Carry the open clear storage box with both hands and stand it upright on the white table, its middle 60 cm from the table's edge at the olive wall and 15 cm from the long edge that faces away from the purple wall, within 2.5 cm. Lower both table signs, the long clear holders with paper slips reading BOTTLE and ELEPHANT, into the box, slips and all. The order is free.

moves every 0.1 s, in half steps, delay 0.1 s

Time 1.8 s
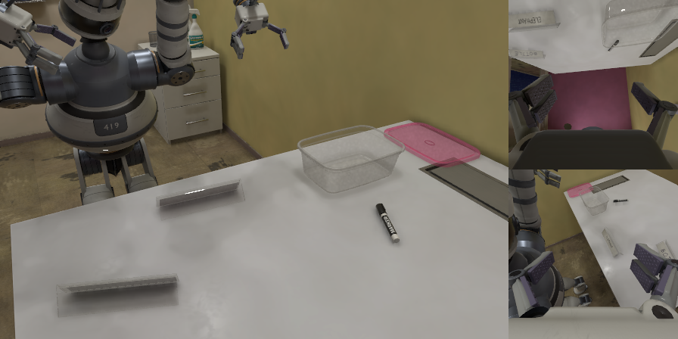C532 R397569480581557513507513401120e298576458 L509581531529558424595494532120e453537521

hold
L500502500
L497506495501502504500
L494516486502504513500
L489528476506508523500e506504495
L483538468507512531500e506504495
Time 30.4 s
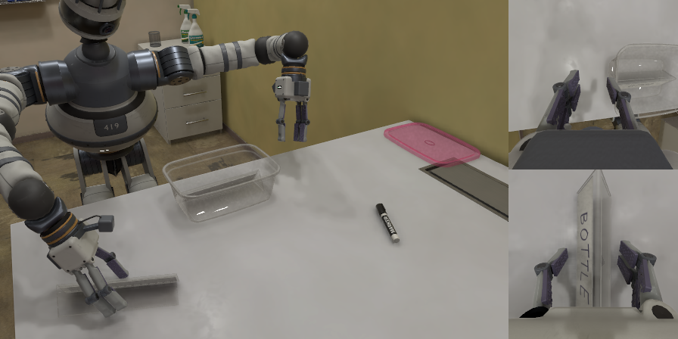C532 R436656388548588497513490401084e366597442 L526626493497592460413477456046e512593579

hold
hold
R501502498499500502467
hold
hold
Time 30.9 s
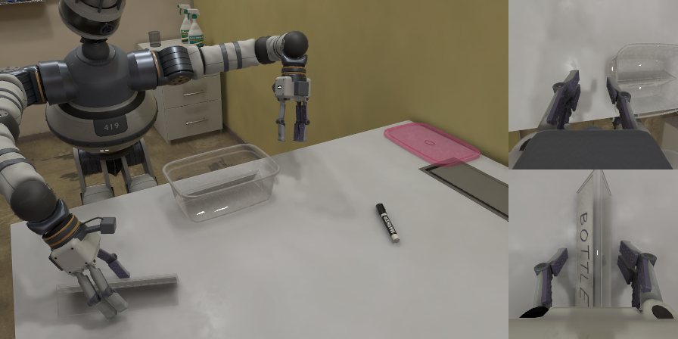C532 R436656388548588497513490401085e367598442 L526626493496592460413477456046e512593579

R501502498498500499500
hold
hold
hold
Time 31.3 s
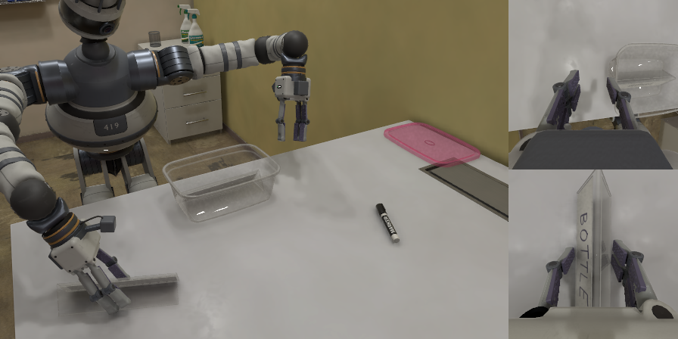C532 R436656388548588497513490401061e367598442 L526626493497591460413477456046e512593579

hold
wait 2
R500478500
R499444504
R503404511
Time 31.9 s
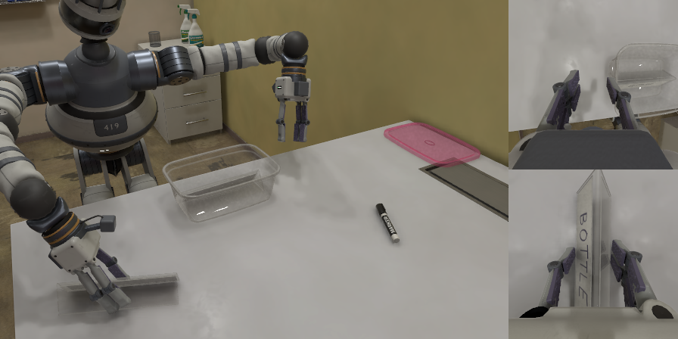C532 R436654388548588497512489401061e367597442 L526626493496592460413477456046e512593579

R506388523500496500500e484440504
R519394541500492500500
R533408558500490500500
R547432579502488501500
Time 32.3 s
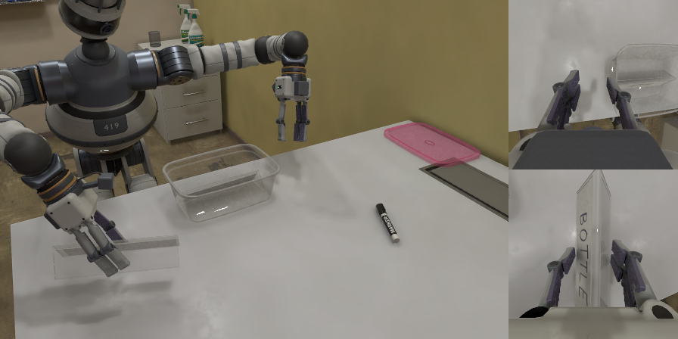C532 R439632395548588497516488402061e363582443 L526626493496592460413477456046e512593579

R558452591502486501500
R566476599502484499500
R569488602501486498500e519480512
R566494606501486498500e519486512
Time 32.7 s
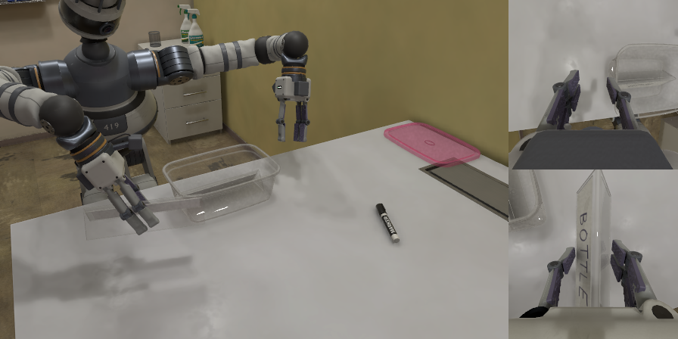C532 R450625410548588502524489404061e364576445 L526626493496592460413477456046e512593579

R562496605500486500500
R559496608502486499500
R557496609502486501500
R555496609502486499500
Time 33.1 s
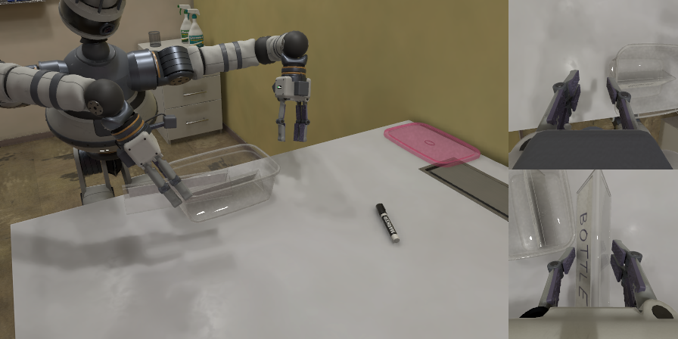C532 R462625431547588506532489406061e370573448 L526626493496592460413477456046e512593579

R552496612500486500500e536486526
R549498613501486498500
R546498612501486498500
R544506609502486499500
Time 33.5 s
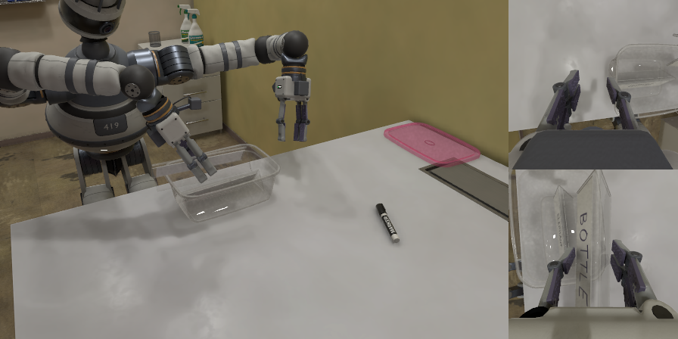C532 R472624452547588510541489409061e377569453 L526626493497592460413477456046e512593579

R542512603500486500500
R533522579500490500500
R520528552500492500500
R510522524
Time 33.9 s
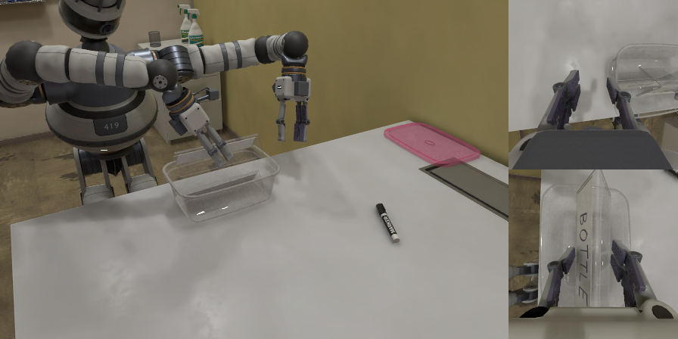C532 R479627470546588513548489413061e385568460 L526626493497592460413477456046e512593579

R503512509
hold
hold
hold
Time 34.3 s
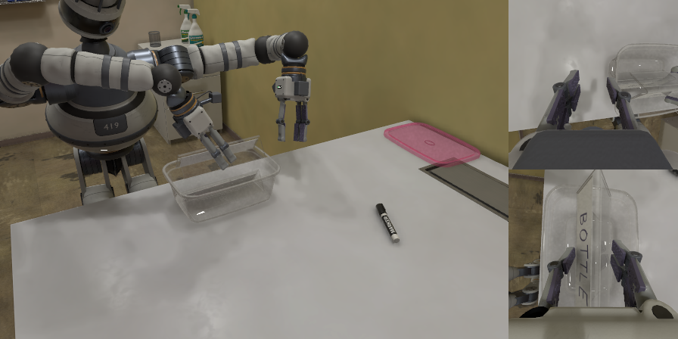C532 R480629472546588515549489413061e387569461 L526626493496592460413477456046e512593579

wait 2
R501524498e500514494
R501550496e502528488
R499576498
R499580498501502498500
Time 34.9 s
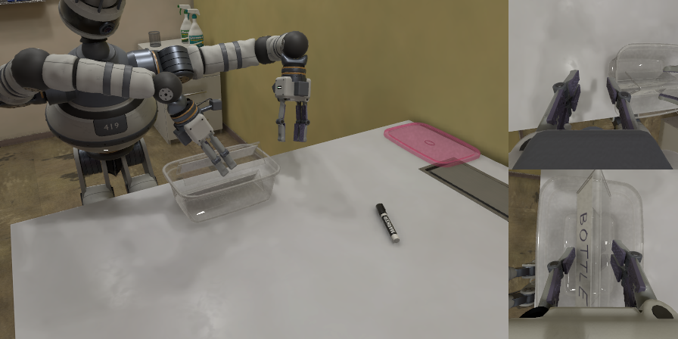C532 R480635472546588515549489413061e387572460 L526626493496592460413477456046e512593579

R498580501
R500566500
R500548500
R500534500
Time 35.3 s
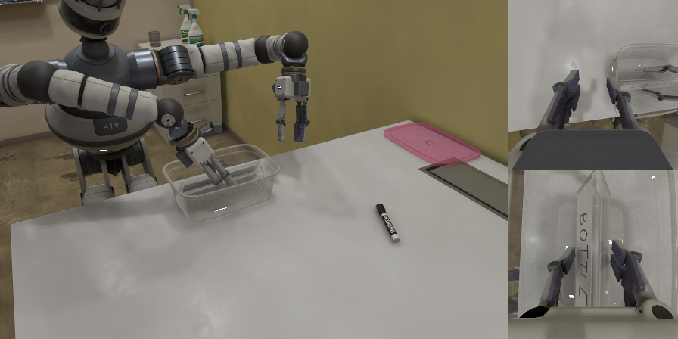C532 R480649472546587515548489413061e389578458 L526626493496592460413477456046e512593579

R500518500
hold
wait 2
R500500500500500500515
hold
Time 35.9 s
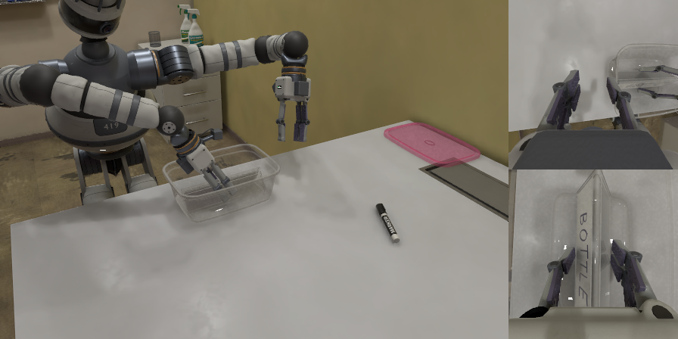C532 R480653472546587514548489413061e390580459 L526626493496592460413477456046e512593579

hold
hold
hold
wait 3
R498468499500500500492e491490495
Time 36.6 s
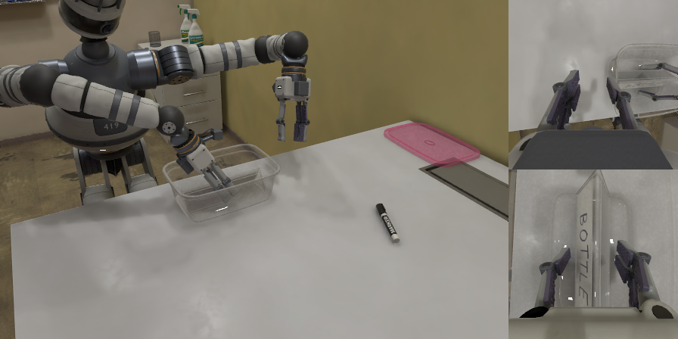C532 R480653472546587514548489413076e390580458 L526626493496592460413477456046e512593579

R496436499
R495416496
R495418496500498500500
R495432496494490498500
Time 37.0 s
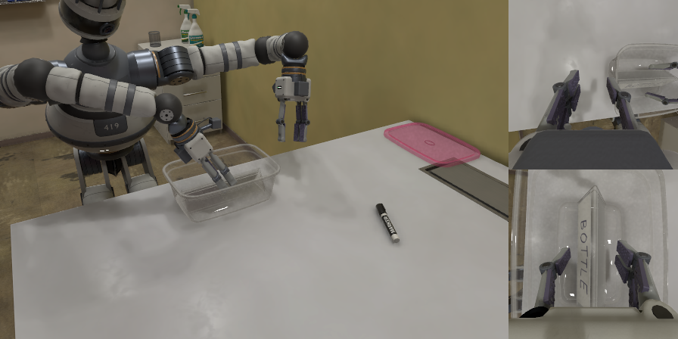C532 R479643471547587514548489413076e387575458 L526626493496592460413477456046e512593579

R492442498489482497500
R487450496483474495500
R482454497480468492500e474484488
R475460492478466491500e465484483
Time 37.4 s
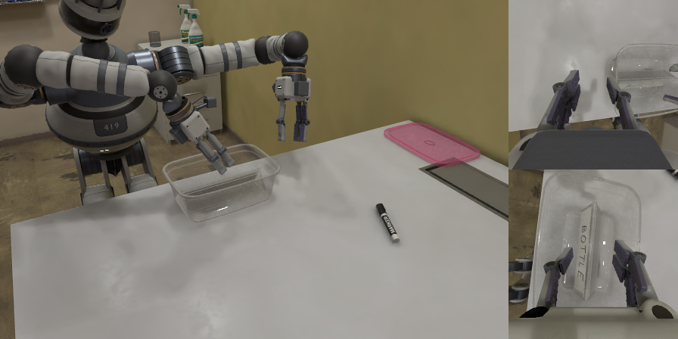C532 R477630471547587513558480421068e383568458 L526626493496592460413477456046e512593579

R467466492478464491500
R461472490478464491500 L500500500
R457478491478464491500
R455482489476466491500
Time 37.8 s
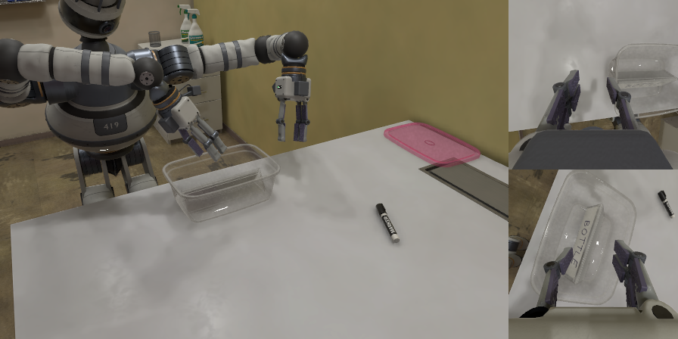C532 R472624469550586511571467438068e376565455 L526626493496592460413477456046e512593579

R453488490477466493500
R453492490477466493500
R453494490477464493500e448504478
R451496489477464493500e446508478
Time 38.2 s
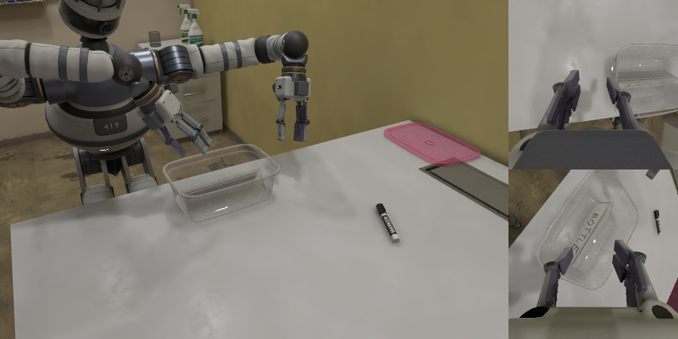C532 R463621467553585509580454462068e366563452 L526626493496592460413477456046e512593579

R451498489477466493500e446510479 L498500499
R451498489478466491500 L488502492
R451500489478464491500 L476506484
R451504489477464493500 L469506478
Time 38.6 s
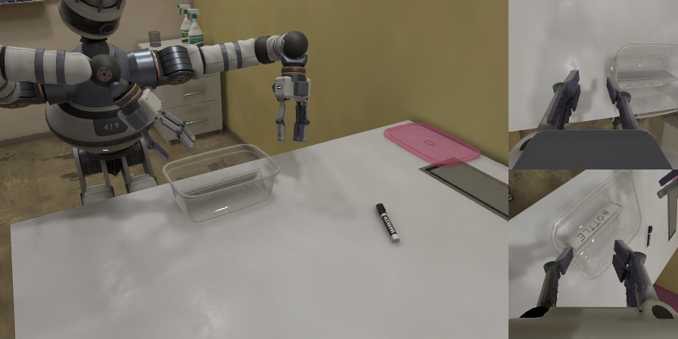C532 R453621466556583509583445490068e355564448 L525626493496592460413477456046e512593579

R453510490477464493500 L467508478
R455516491477466493500 L467508478
R459522490477466493500 L467508478
R465528492481472494500 L469506478
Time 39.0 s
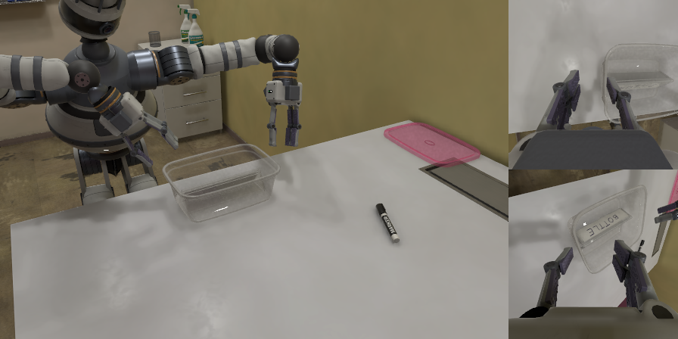C532 R444622464558581509579441518068e345567445 L519627488497592460413478456046e513591577

R475530492487480496500 L474506482
R485522495494490498500e483518493 L483504488
R492512500498496499500e495516494
Re497508497 Le502506499
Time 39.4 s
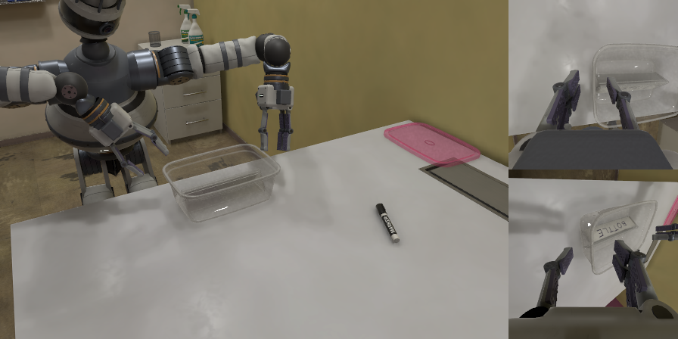C532 R439627462560579510572441536068e338572443 L514629485497592460413478456046e513590574

R500500500
hold
hold
hold
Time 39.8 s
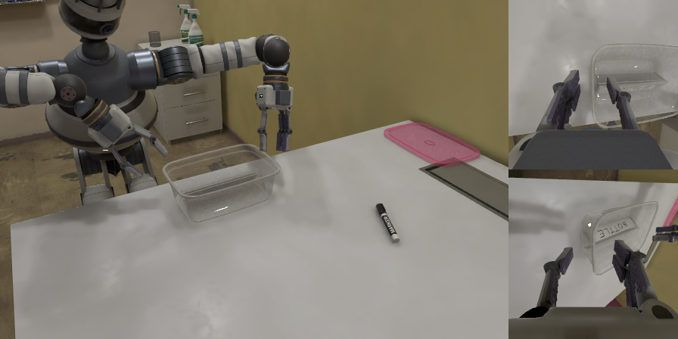C532 R438627462560579510572441536068e338572443 L513629485496592460413477456046e513591574

R513520504500500500478 L498520491
R527538508 L498540480500502500500
R537552509 L497556474
R538550507500502500500 L497554474
R531546507 L498548479
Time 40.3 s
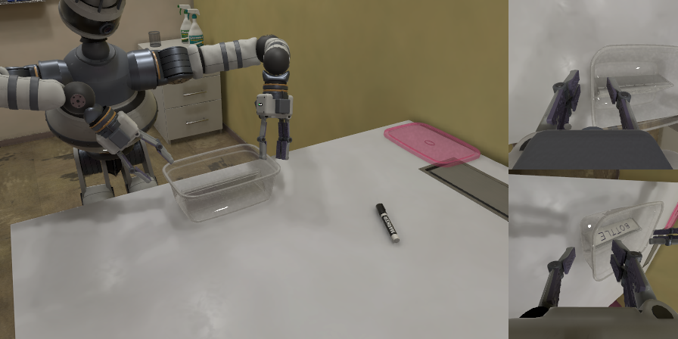C532 R443633463560580510573441536051e344573443 L513635482496592460413477457046e514591572

R525536506 L499540483
R516520503 L500524492
hold
L498500499
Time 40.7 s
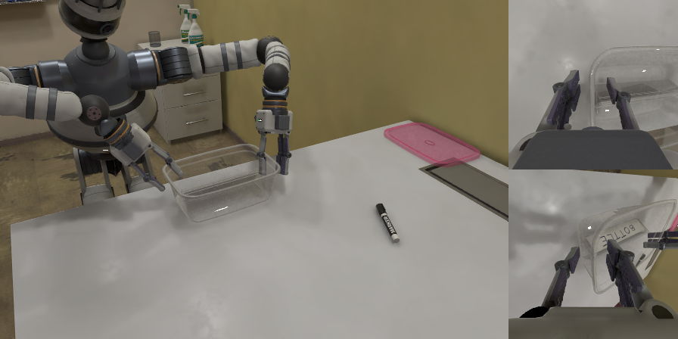C532 R448640464560580510573441535046e351575442 L513643478496592460413477457046e514591569

R500500500
hold
R500500500500500500460 L500500500500500500460
R500500500500500500460 L500500500500500500460
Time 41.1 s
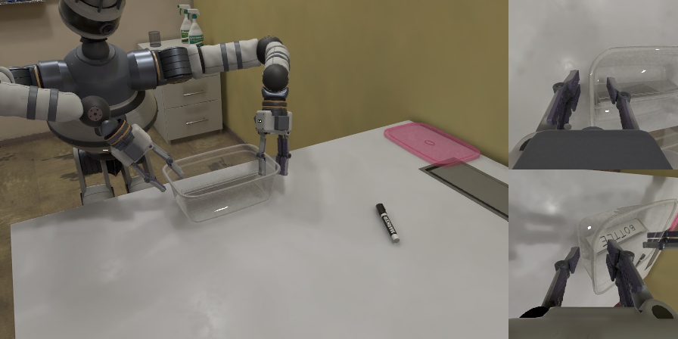C532 R448640464560580510573441535046e351575442 L513643478496592460413477457046e514591569

R500500500500500500460 L502500501500500500460
hold
R500500500500500500467 L500500500500500500460
L500500500500500500475
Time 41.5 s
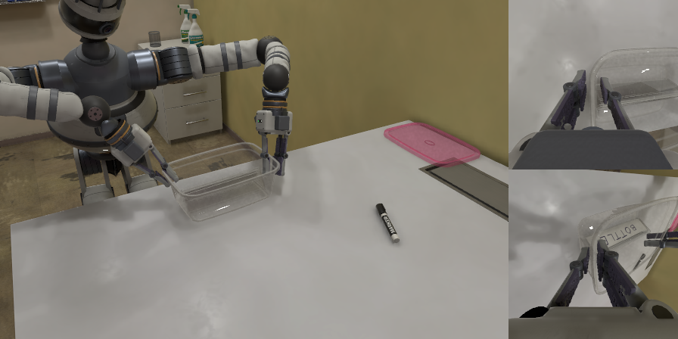C532 R448641464560580510573441535010e351575442 L513643478496591460413477457012e514591569

hold
hold
hold
hold
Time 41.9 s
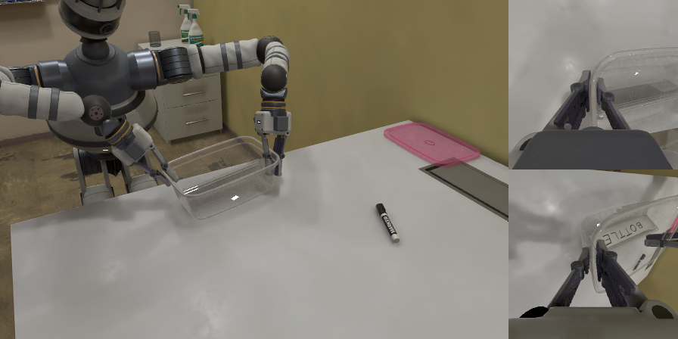C532 R448640464559580509573441535010e351575442 L513643478498592461412480457008e514591569

R501472502e495492503 L506470502
R511446505500500500500e500482506 L513446504
R535438517500502500500e527474514 L539440516496500507500
R562452531500502500500e559478520 L565458526495502509500
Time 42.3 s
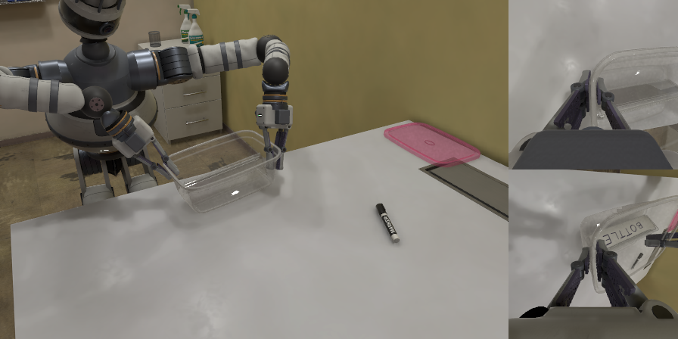C532 R450634465559580509574442535010e352573443 L514637479498592461412479457008e514590569

R582474541500502500500e582484527 L585482536495502511500
R589480544500502500500e590488533 L593494538495502511500
R591490544500502500500e589496537 L593504538495500511500
R591490544501504498500e590504542 L593504538495502511500
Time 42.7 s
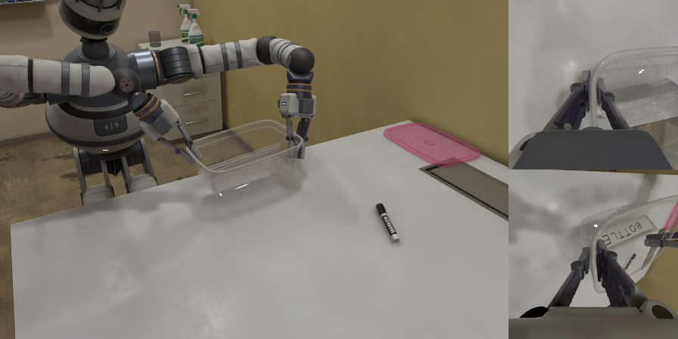C532 R465629473557582507576445535010e366569449 L530634485493591459412475460008e514591572

R592492547501504498500e587512545 L595504539
R591494544 L593504538495500509500
R592500542501502496500 L592508540496500507500
R587512539 L587518539
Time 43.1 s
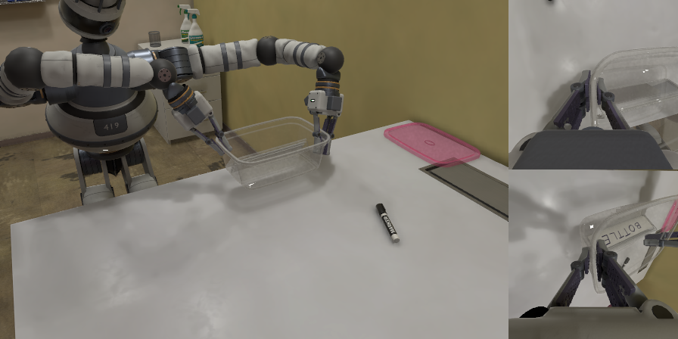C532 R485628482555583505577447534010e389572461 L550636493489590457412471462008e514591570

R564536530 L564540530
R537556515 L539558516
R515560505e515534498 L517560507
R504548501e506524493 L505548504
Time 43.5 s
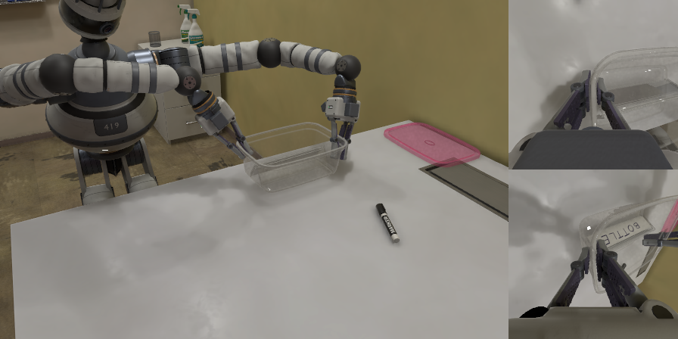C532 R494635486556583505577446534010e397576467 L559644497489590457412471462008e515592567

R500526500e500512494 L499526502
R498510499e499502496 L498510501
Re495498494
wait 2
R498500499501500498540 L498500501498500506540
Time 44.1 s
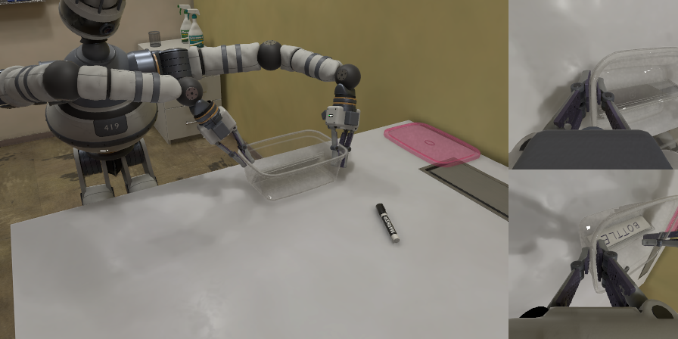C532 R495640487556583505577446534010e398580467 L559648497489590457412471462008e515594567

R498500499501500498540 L498500501498500506540
R498500499501502498540 L499500502498498506540
R498500499501502496540 L498502501498498506540
R500500500501500496540
